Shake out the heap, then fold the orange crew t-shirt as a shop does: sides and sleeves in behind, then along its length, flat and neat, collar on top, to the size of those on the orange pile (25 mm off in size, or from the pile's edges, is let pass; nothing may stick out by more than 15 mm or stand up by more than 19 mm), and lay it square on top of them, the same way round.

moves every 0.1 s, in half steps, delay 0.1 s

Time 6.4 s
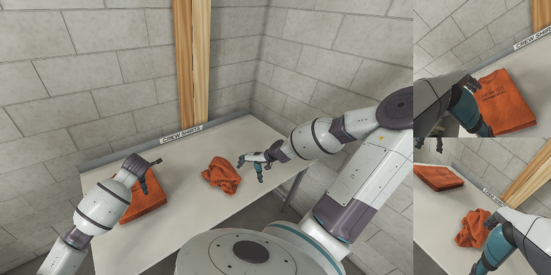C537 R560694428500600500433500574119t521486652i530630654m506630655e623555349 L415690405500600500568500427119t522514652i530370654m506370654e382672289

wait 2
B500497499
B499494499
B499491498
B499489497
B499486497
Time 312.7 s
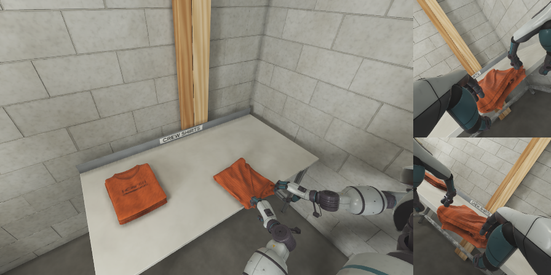C537 R614739423463586536437448558053t522521654i530594655m506595655e765694384 L572738397485586549524551418052t521478653i530406655m506406654e514721259

R501506508514504512500t500496500i500504500m500504500e504526467 L502508507516494509500i500498500m500498500
R501508508515504510500t500499500i500501500m500501500 L500510506516494509500m500499500
R501508508515506510500t500496500i500504500m500503500 L502512507516494509500t500502500i500498500m500498500e522516490
R499508507514506512500t500499500i500501500m500501500 L500512506516494509500
R498506509514504512500t500496500i500504500m500504500 L499512507515494510500t500502500i500498500m500498500
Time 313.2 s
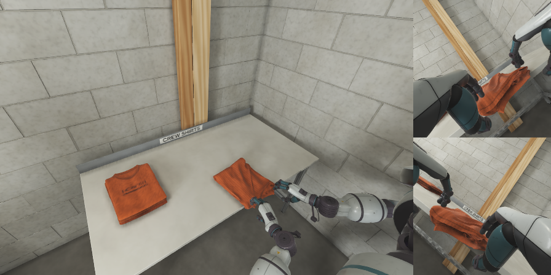C537 R614740426457577548445436553061t521517654i530599655m506599655e766701375 L572740399476577560524564427057t521480653i530403655m506403654e520726255

R498508509515504510500t500499500i500501500m500501500 L499512507513496509500i500499500m500499500
R498508509515504510500t500496500i500504500m500504500 L498512506515496507500t500502500i500498500m500498500
R496510507512504510500t500499500i500501500m500501500e488534461 L498512506516496509500m500499500
R495508509511502509500t500496500i500504500m500504500 L496514507515496507500
R492508512508502506500t500498500i500501500m500501500 L495514509513498506500
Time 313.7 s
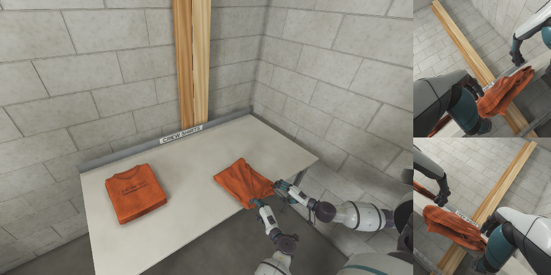C537 R613741428452566558453425547068t521514654i530602655m506602655e764710364 L571743401469566568521575438061t521483653i530401655m506401654e526730253

R492508512506500505500t500495500i500504500m500504500 L494518510513500506500
R491508513506500505500t500498500i500502500m500502500 L495520509513500506500
R491508513506500505500t500495500i500505500m500505500 L494518510513500506500
R491510513506500505500t500498500i500502500m500502500 L492516509513500506500t500501500m500499500
R493510515508500506500t500496500i500504500m500504500 L491516511513500509500
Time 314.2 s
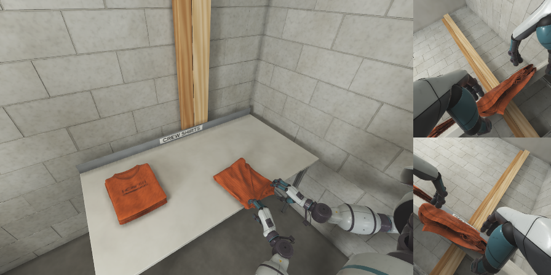C537 R611743432450560562457420542078t521509654i530608655m506608655e760716359 L570747404465556575518583447061t521483653i530401655m506401654e529732252

R491508513506500505500 L494514510512500508500
R491508513505500504500 L494510510512500505500
R490506515 L492506512510500503500
R490506515502500501500 L492506512507500504500
R490502515m500499500 L492502512506500502500t500499500m500501500
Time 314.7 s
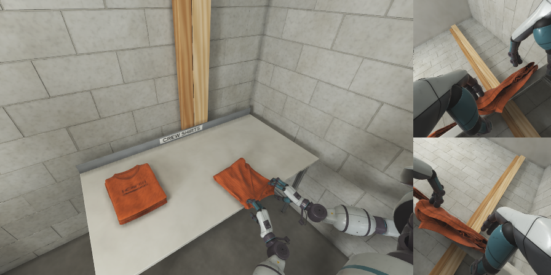C537 R608745436448556564460417539084t521506654i530610655m506610655e756720357 L568749407463546581513589456062t521483653i530401655m506400654e530733254

R490504515t500501500 L492504512506500502500
R491504513t500506500i500497500m500498500 L491502513505500504500i500501500
R492506512498500499500t500501500i500499500m500497500 L491502513
R492506509497500497500t500503500i500497500m500495500 L491498513498500499500
R494506508495500496500t500503500i500497500m500495500 L491498513497500497500t500499500m500501500e492496512
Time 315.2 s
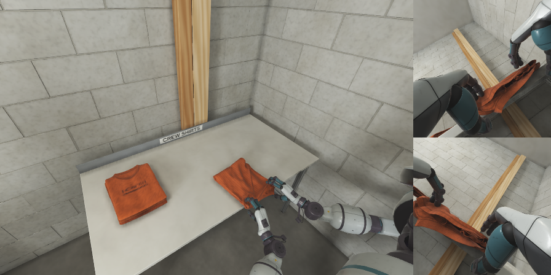C537 R606746440448556564459417539079t521509654i530609655m506608655e753722358 L566750410462542582511591459061t521483653i530402655m506401654e531734256

R495506506495500496500t500503500i500497500m500495500 L491496513494500498500
R496506505495500496500t500503500i500497500m500496500 L491498511
R497506503495500496500t500503500i500496500m500497500 L495498506497500497500
L497500503
Rt500500499i500500499
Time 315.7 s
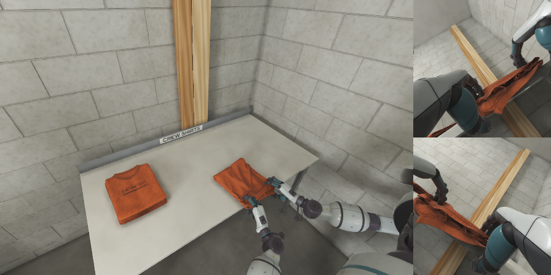C537 R605748441450560562457420542068t521513654i530603655m506601655e752722361 L564749413463546581513589456060t521482653i530402655m506402654e529733258

R500500500t500505499i500497499m500497499
Rt500500499i500499500m500499500
Rt500502500i500498500m500499500
Rt500500501m500501500
Rt500502501i500498500m500499500 Lt500499500i500502500m500501500
R503502497503500503500t500502500 L502498501497500500500t500497500
R502504494506500505500t500506499i500496500m500497499 L502498501496500499500t500499500m500501500
R504506493508500506500t500502500i500497500m500497500e497514476 L500498500495500496500t500499500
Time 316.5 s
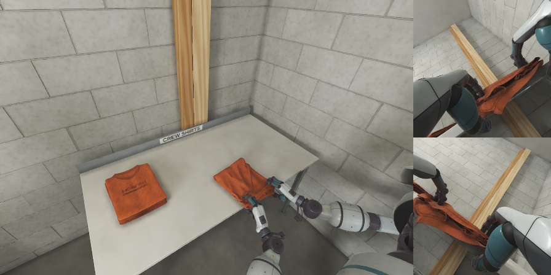C537 R605748441449559563457420542062t522517653i530600654m506599654e752722361 L564749413463546581513589456058t521481653i530403655m506403654e529733259

R504506493508500506500t500504500i500495500m500495500 L500500500494500498500t500495500i500504500m500502500
R501510496i500498500m500500501 L499504502494500498500t500499500i500501500m500501500
R500512497t500509499i500494500m500498500 L499506502494500498500t500497500i500504500m500504500
R500514500498500499500t500501500i500498500m500497500 L500510500495500496500t500500499i500501500m500501500
R500514500t500502500i500496500m500495500 L500512500497500497500t501490498i500507499m500503499
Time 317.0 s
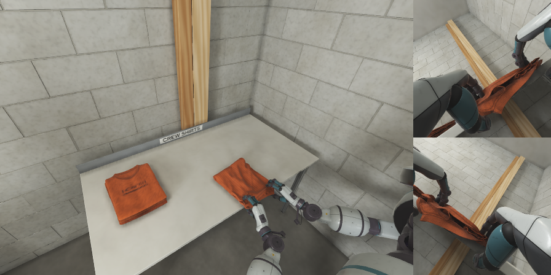C537 R606750439447554565460416538050t522524653i530594654m506595655e751725356 L564750413464551578515586451052t521478653i530406655m506405654e529733258

R500508500502500501500t500498500i500500501m500499500 L500510500500500500500t501481497i500512498m500506499
R500506497506500505500t500505500i500496500m500499500 L501506498505500504500t500500501i500503500m500503500
R501504496509500508500t500500501i500498500m500498500 L503504497509500505500t499503502i500499501m500504501
R502504494509500508500t500503501i500495500m500495500 L504504495509500505500t499504502m500504501
R504502495508500506500t500503500i500495500m500495500 L504502498509500505500t500501500i500501500m500501500
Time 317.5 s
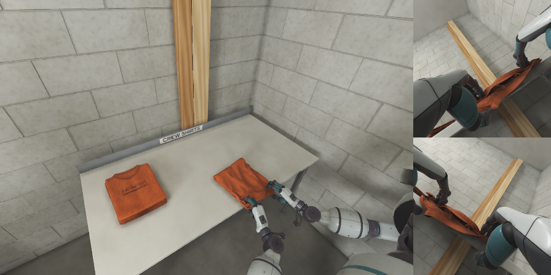C537 R606751439446551567463414535044t522527653i530591655m506592655e751726355 L564751413463549579514587453041t522471653i530410655m506409654e530734258

R502500494506500505500t500505499i500496499m500498499 L504500498507500504500t501491499i500508499m500503499
Rt500510498i500492498m500497499 Lt500499500i500503500
Rt499500500i500497500m500499500 Lt500499500i500502500m500501500
Rt500501500i500496500m500498500 Lt500496499i500505499m500503500
Rt500496501i500499500 Lt500491498i500507498m500504499
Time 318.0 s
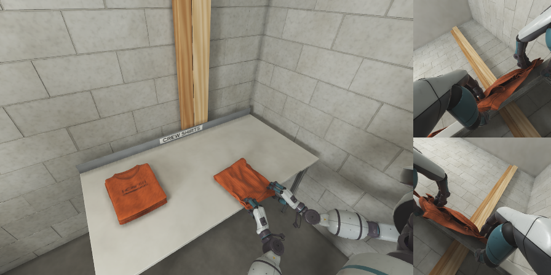C537 R606751438444545569466411531033t522534652i530587654m506588654e751726355 L565751412462544582512590458035t522468653i530412655m506412654e531734258

Rm500498500 Lt500494499i500505499m500503499
Lt500499500i500503500
Rm500498500 Lt500503501i500502500m500501500
Ri500498500m500498500e498502493
R500504500498500499500i500497500m500497500 L500506500498500499500t500503501i500501500
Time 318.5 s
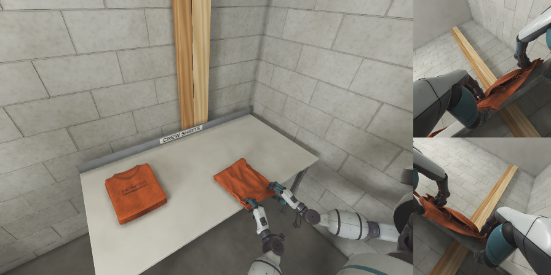C537 R606751438444545569466411531036t521530653i530587655m506587655e751726355 L565751412462544582512590458028t522463652i530415655m506414654e531734258

R500508500497500497500t500501500i500498500m500498500 L500508500497500497500t500504500m500501500
R500508500495500496500i500497499m500498499 L500508500494500498500t500505500i500501500
R499508502i500497499m500498499 L500508500t500503500i500503500m500503500
R500510500502500501500t500504499i500494499m500497499 L500510500500500500500i500504500
R501510498506500505500t500502500i500499500m500499500 L500510500506500502500t500499501i500502500m500502500
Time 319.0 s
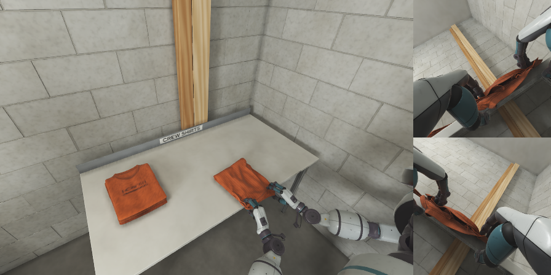C537 R606751438445547568465412532036t522531653i530588655m506587655e750726353 L565752412463545581513589456035t522468653i530412655m506413655e531734258

R501510498508500506500t500503499i500497499m500498499 L503508500507500504500t500498500i500505499m500503499
R500508497509500508500t500506499i500493499m500495499 L503508500509500505500t500494499i500508498m500505498
R501506496509500508500t500499500i500497499m500498499 L501506498509500505500t500499500i500504499m500503499
R502506494509500508500t500503500i500494499m500496499 L503506497509500505500t500497500i500506499m500503499
R504506495509500508500t500497501i500499500m500498499 L504506495509500505500t500502501i500502500m500501500
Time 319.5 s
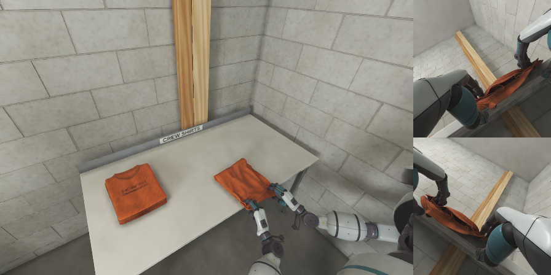C537 R606752437442538572471408525033t522536653i530590655m506588655e750726355 L565752412461537584510593464032t522465653i530412655m506413655e532734258

R503504497509500508500t500499500i500497500 L503504497509500505500t500499500i500504499m500503499
R501502496509500508500t501508498i500492498m500495498 L501502498507500504500t500492498i500509498m500506498
R501502496508500506500t500501501i500499500m500495500 L501500498507500504500t501484496i500514497m500508498
R501502496506500505500t499499501i500501500m500495500 L503502497505500504500t501485496i500513497
R501502498505500504500m500495500 L500504497503500503500i500511497m501506498
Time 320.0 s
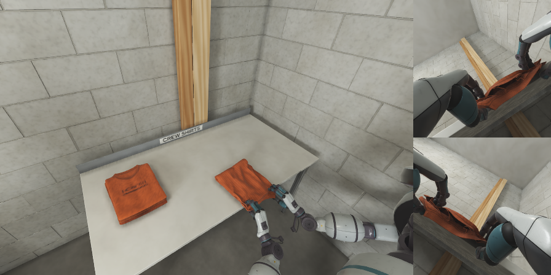C537 R607752436440528575477404517028t522538653i530588655m506585655e748726357 L566751411460529587507596471015t522454651i530418654m505417654e533735259

Rt500504499i500495499m500498499 Lt500498499i500509498m501505499
Rt501510497i500491498m500497498 Lt500503501i500507499m500503500
R499500502t500499500i500497500m500498499 L500506500t499505502i500505499
Ri500497501m501500500 Lt499506502i500504499m500502500
Rm500501501 Lt499506502i500503500m500501500
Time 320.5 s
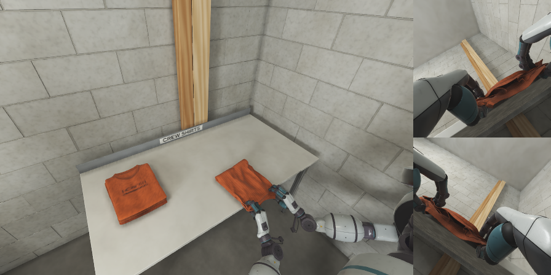C537 R607752436439526575478404516024t522540652i530586654m506583654e748726357 L566751410460527587506596473013t522452651i530419654m506419654e533735259

Ri500495500 Lt500505502i500502500
Rt500504499i500496499m500498499 Lt500504502
Rt500499500i500497499m500499499 Lt500503501
Rt500500501m500496500
R499498502t500499501i500499500 L499500502t500501500m500502500
R499494502t500502500m500495500 L499498502t500501500i500501500
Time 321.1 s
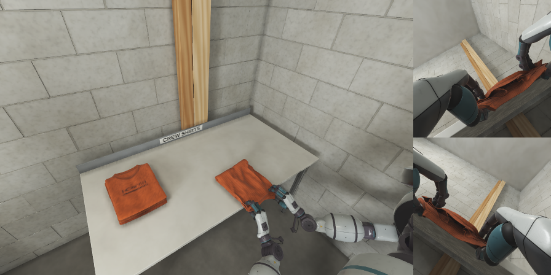C537 R607752436439526575478404516026t521537653i530584655m506583654e748726357 L566751410460528587506596472021t521460653i530418655m506418655e533735259

R499492502498500499500t500501500m500499500 L499496502m500501500
R500492500t501510497i500493498m500497498 L499494502t501495499i500504499m500502499
R500492500498500499500t502518495i500487497m500494498 L500492500t501488497i500508498m500504498
R500492500t502523492i499485495m500492497e504502493 L500492500t502482494i500512496m500506497
R500492500498500499500 L500492500t502481493i499513496m500507498e495498503
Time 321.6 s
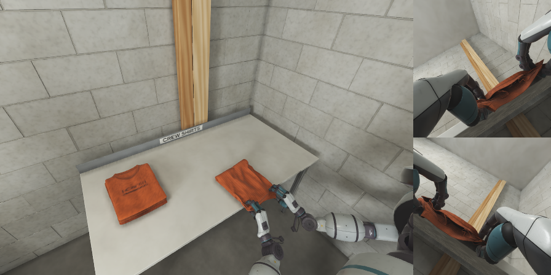C537 R607750436440527575478404517010t522547651i530578653m506578653e749726357 L567750410460528587506596472013t522455652i530422654m506421654e533735259

R501494498i500489496m501495498 L500494500e495496503
R500494500 L501494498e496498502
R500496500 L501496498t502488496i500511497m501504499
R500494497t502512496i499488497 L500494500t502487495i500512496
R501492498 L500492500m500505498
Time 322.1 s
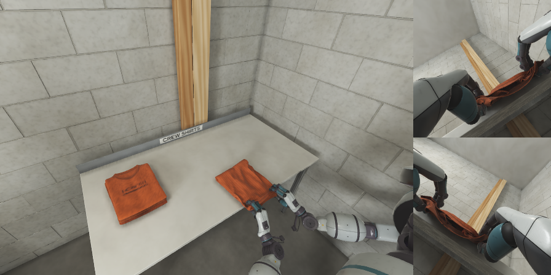C537 R607748436440528575477404517004t522552649i530577653m506576653e749726356 L567748410460528587506596472001t522447650i529426653m506425653e531735259

R500494500m500494498 L501494498t502486495i500513496
R500494500t502513495i500487496m500493498 L501496498
Rt502514495 L500498500
Lt501485494i499513495m501505498
hold
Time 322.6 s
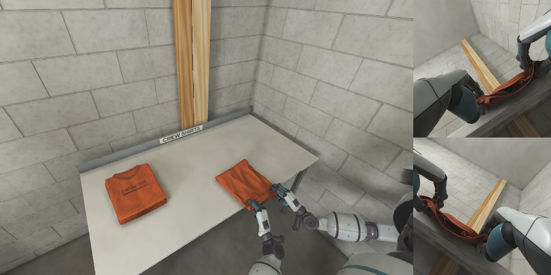C537 R607746435440528575477404517004t522552650i530576654m506575654e750726356 L567747410460528587506596472000t522447650i530426654m506427653e531734259

hold
Ri500486496m500493498
hold
Rt502515494i499486495
Rt502516494i499486495m500493497
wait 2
R499490502498500499500 L499490502
R497480503497500497500 L497478503497500497500
R496468505493500496500 L496466505494500495500
R495462506491500495500 L496462505491500495500
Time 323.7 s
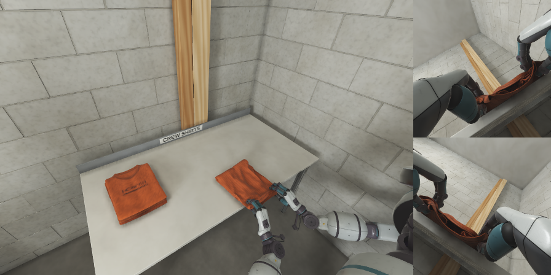C537 R607745436440529574476405518003t522551651i530576654m506575654e750726356 L566745411460529587506596471000t522447650i529426654m506427653e531734259

R495456506491500495500 L495458506491500495500
R495454506491500492500 L494456508490500494500m500505499
R494454508491500492500 L494454508490500494500e489492504
R492452509491500495500 L492452509490500494500i500514495e486490507
R491452511491500495500t502517494 L492456509490500494500e487490510
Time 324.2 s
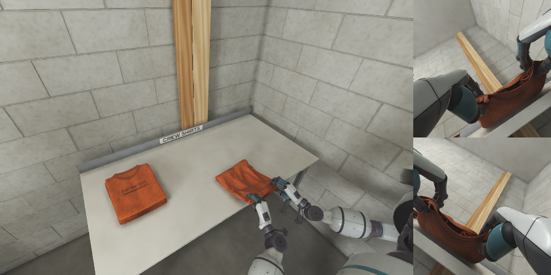C537 R605734437442539571471408526003t522551651i530575654m506575654e751726353 L565734413462539584511592463000t522447650i529426654m506427653e529733258

R491452511490500494500 L489456509491500492500t502484494e485492511
R489452509490500494500i499486495m501493497 L487456510492500494500
R489452509491500495500t502517493i499485495m501492497 L488456511491500495500
R489452509491500495500 L489456509490500494500m500505498
R488452511491500492500 L489456509490500494500
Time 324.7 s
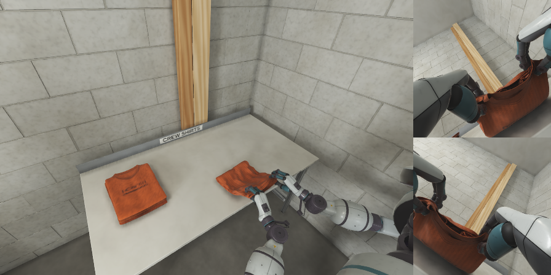C537 R603722440444548567466412535003t522551651i529576654m506574654e751724359 L562723415464548580516588455000t522447651i530426654m506427653e525731261

R488452511491500492500 L489456509491500492500e476484525
R489452509490500494500 L489456509491500492500
R489454509491500495500t502518493e500460565 L489456509491500495500
R489452509491500495500 L489456509491500495500
R491452511492500494500 L489456509491500495500i500515495
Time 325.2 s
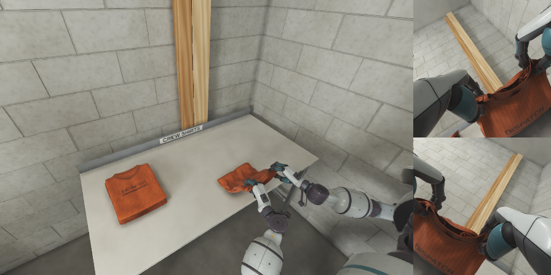C537 R600711443447557563462418542003t522551651i529575654m506574654e752714376 L560712418467557575521582447000t522447651i530426654m506428653e520727268

R489454509492498494500 L488456511492500494500e476480532
R488454511493498496500 L488456511494502495500
R488452511493500496500 L488454511493500496500t501483493m500505498
R489454509492500494500 L489456509491500495500
R489452509492500494500 L489456509491500495500
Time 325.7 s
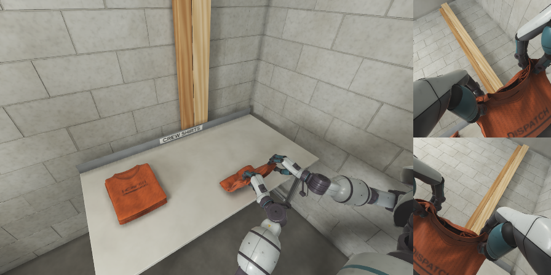C537 R597699445450564558458423548003t522551651i529575654m506574654e749706390 L557701420470563571525577442000t523448651i530427654m506428653e515722276

R489452509491500495500e483466548 L489456509492500494500e477476536
R489452509491500495500 L489454509492500494500
R491452508491500495500 L489456507491500495500
R492452506493500496500 L490456505491500495500
R493452505494500495500 L492454504494500495500
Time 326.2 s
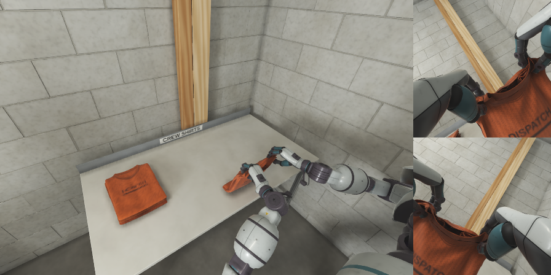C537 R594687448453570553454429554003t522550651i529575654m506574654e744699402 L554690423473570566528571436000t523448651i530427654m505428653e511717286

R492452504494500495500 L493454502494500495500e480472533
R493452502493500496500 L493456502493500496500
R493452502494500498500e480472533 L492454504493500496500
R493452502494500498500 L493454502494500498500
R493452502494500495500 L494454500495500496500
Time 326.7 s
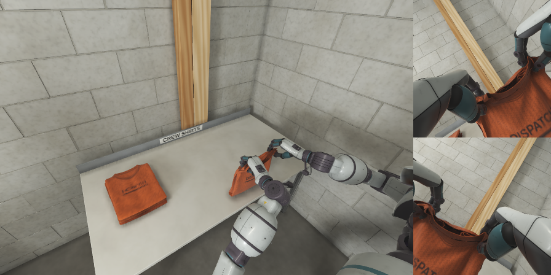C537 R593675449456575549452434558003t522550651i529575654m506574654e738693410 L552679423476575561531566432000t523448651i530427654m505429653e507710295

R493452502494500495500 L494454500494500495500
R493452502495500496500 L492452501494500495500
R493452502494500498500 L492454501493500496500e484466531
R494452500493500496500 L492454501494500498500e484464531
R493452499493500496500 L494452500494500498500
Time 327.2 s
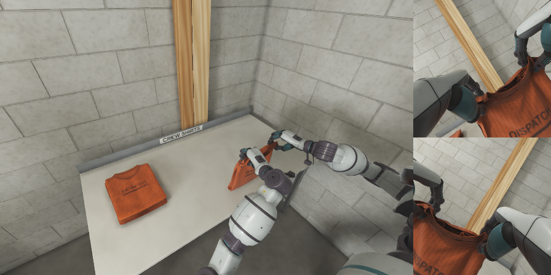C537 R591663449458579545450439561003t522550652i529575654m506573654e731687418 L550667424478579557533561428000t522448651i530427654m505429653e504704303

R493454499495500496500 L494456498494500495500
R494454500495500496500 L494456498495500496500
R496460499495500496500 L496462499494502498500
R497468497497500497500e482476519 L496468499
R498476499497500497500 L497476497497500497500
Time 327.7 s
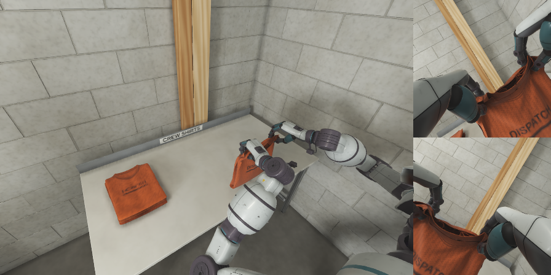C537 R589652449461583541448444564003t522550652i529575654m506573654e723681425 L549656423481582553535557425000t522448651i530427654m505429653e502696311

R500486500 L498488499
L500494500
L500498500
hold
hold
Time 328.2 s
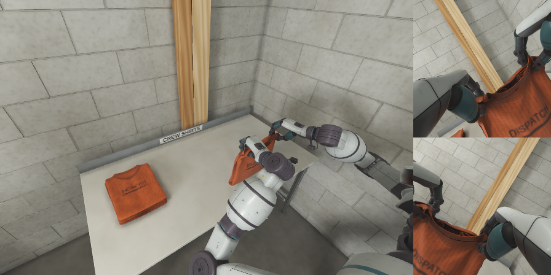C537 R589649449462584540447445565003t522550652i529574654m506573654e721678427 L549653423482583552535555424000t522448651i530427654m505429653e502694313

hold
hold
hold
hold
hold
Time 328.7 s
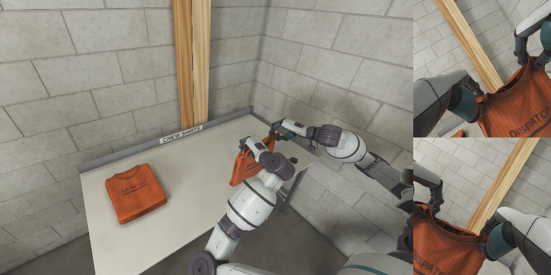C537 R589649449462584540447445565003t522550652i529574654m506573654e721678427 L549653423482583552535555424000t522448651i530427654m505429653e502694314

hold
hold
hold
hold
hold
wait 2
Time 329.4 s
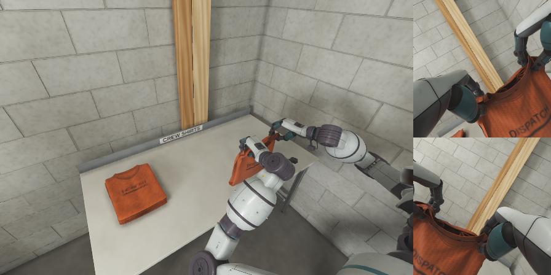C537 R589649449462584540447445565003t522550652i529574654m506573654e721678427 L549653423482583552535555424000t522448651i530427654m505429653e502694314

hold
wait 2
B501502500
B502504500
B502507500
B503509500
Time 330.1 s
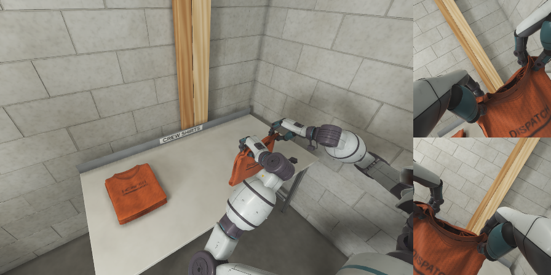C537 R588648449462583540447445565003t522550652i529574654m506573654e720678427 L548653423482583552535555424000t522448651i530427654m505429653e501694313

B504512500
B504514500
B505516500
B506518500
B507520500
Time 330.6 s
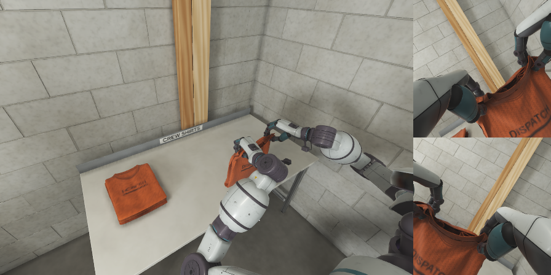C537 R581649447462584540447445565003t522550652i529574654m506573654e714678425 L541653421482583552535555424000t522448651i530427654m505429653e495694312

B507523500
B508525501
B509527501
B509528500
B510530500
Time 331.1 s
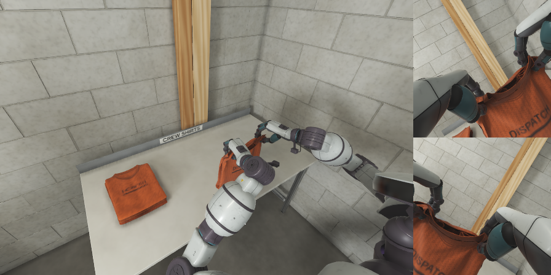C537 R568648443462584540447445565003t522550652i529574654m506573654e701678422 L527653418482583552535555425000t522448651i530427654m505429653e482694309

B510532500
B511533500
B511534500
B512536501
B512538501
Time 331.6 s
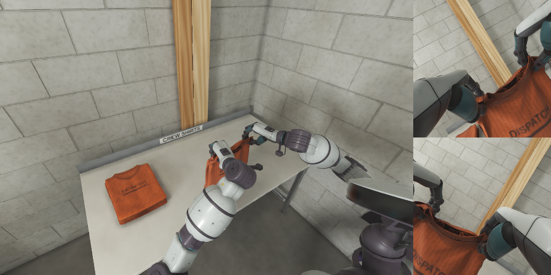C537 R550649439462584540447445565003t522550652i529574654m506573654e684678418 L510653414482583552535555425000t522448651i530427654m505429653e465694304

B513539500
B513539500
B513540500
B513541500
B514541500
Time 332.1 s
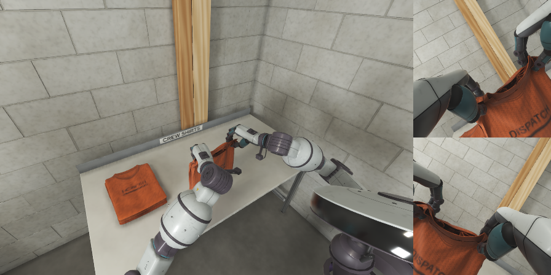C537 R529649434462584540447445565003t522550652i529574654m506573654e663678413 L489653408482583552535555425000t522448651i530427654m505429653e444694299

B514542501
B514542501
B513542500
B514542500
B514542500
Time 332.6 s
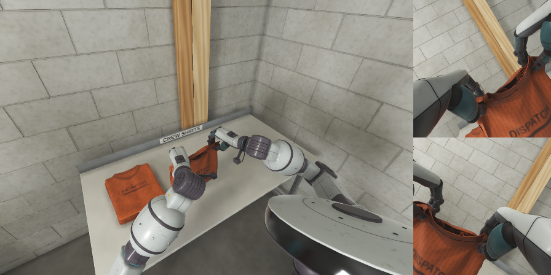C537 R506649428462584539447445565003t522550652i529574654m506573654e641678408 L466653403482583552536555425000t522448651i530427654m505429653e422694293

B514542500
B513541500
B513541501
B513540501
B513539500
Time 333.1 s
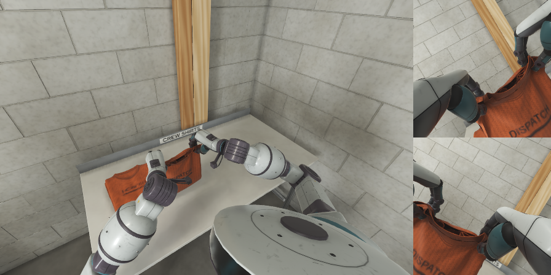C537 R484649423462584539447445565003t522550652i529574654m506573654e619678402 L444653397481583552536555425000t522448651i530427654m505429653e400694288

B512538500
B512538500
B512536500
B512535500
B511533501
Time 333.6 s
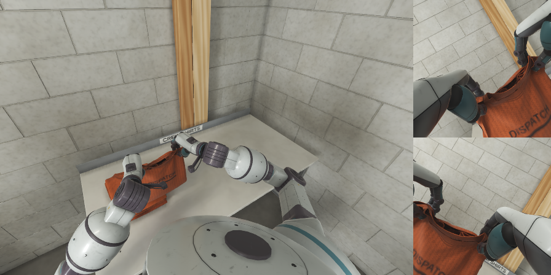C537 R464648418462584539447445564003t522550652i529574654m506573654e598678397 L424653392482583552536555425000t522448651i530427654m505429653e379694283

B510532501
B509530500
B509528500
B509526500
B508524500
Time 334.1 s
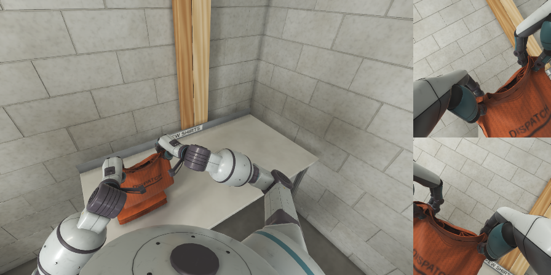C537 R448648413462584539447445564003t522550652i529574654m506573654e581678393 L407653388481583552536555425000t522448651i530427654m505429653e363694278

B507522500
B507520500
B506518500
B505516500
B504514501
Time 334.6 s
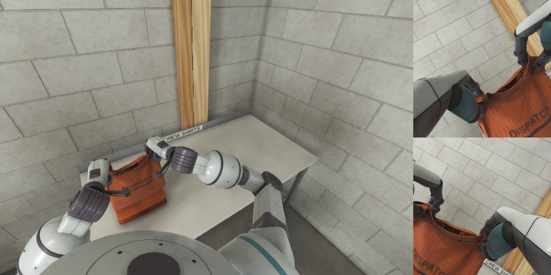C537 R437649411462584539447445564003t522550652i529574654m506573654e570678390 L396653385481583552536555425000t522448651i530427654m505429653e351694275

B504512500
B503509500
B502506500
B501504500
hold
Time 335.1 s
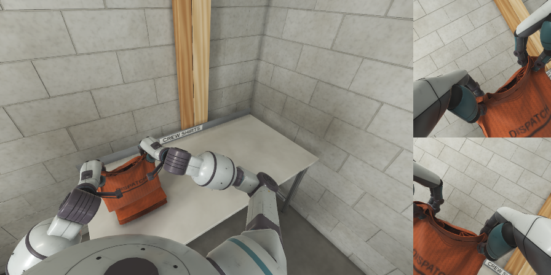C537 R431649409462584539447445564003t522550652i529574654m506573654e564678389 L391653384481583552536555425000t522448651i530427654m505429653e346694274

hold
hold
hold
hold
hold
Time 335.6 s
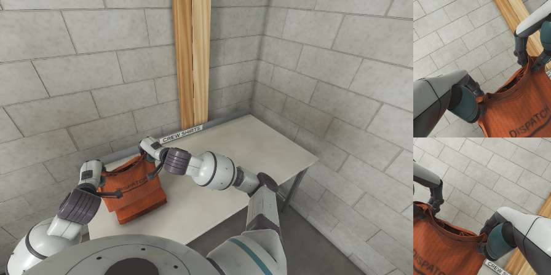C537 R432649409462584539447445564003t522550652i529574654m506573654e564678389 L391653384481583552536555425000t522448651i530427654m505429653e345694274

hold
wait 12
R504502498 L504502498
R508506496 L507504498
R511510496 L513506498
R514512496498500499500 L514508496498500499500
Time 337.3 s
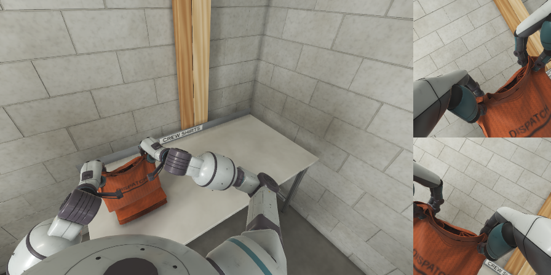C537 R432649409462584539447445564003t522550652i529574654m506573654e565678388 L392653383481583552536555425000t522448651i530427654m505429653e345695274

R515514495 L514510496
R514516493 L513510498497502500500
R512518495 L514512496
R514518496497502500500 L514514496
R513520498 L513516498498500499500
